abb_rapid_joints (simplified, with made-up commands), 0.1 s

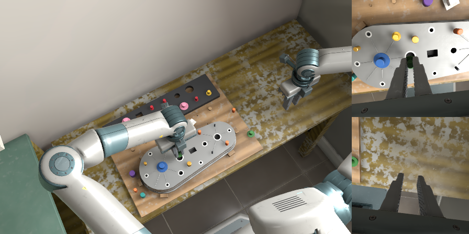R joints -36 116 30 129 101 -70 52, 439 -390 114, 0 0 -100, 0 -100 0, 28. L joints 112 22 -112 119 -78 69 -90, 485 55 107, 0 0 -100, 0 -100 0, 12. Torso joints 521. Base. Camera 52 203 1292, 42 -16 -89, -48 -87 -8
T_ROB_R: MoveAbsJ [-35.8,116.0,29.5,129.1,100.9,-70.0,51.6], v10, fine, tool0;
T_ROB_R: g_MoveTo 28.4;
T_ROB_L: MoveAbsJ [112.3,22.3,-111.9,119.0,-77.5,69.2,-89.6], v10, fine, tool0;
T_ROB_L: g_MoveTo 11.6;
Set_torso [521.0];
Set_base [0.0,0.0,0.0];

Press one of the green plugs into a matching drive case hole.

T_ROB_L: MoveAbsJ [110.7,22.0,-112.9,119.0,-79.7,68.2,-88.8], v80, fine, tool0;
T_ROB_L: g_MoveTo 0.3;
Set_base [-0.1,-0.1,0.0];
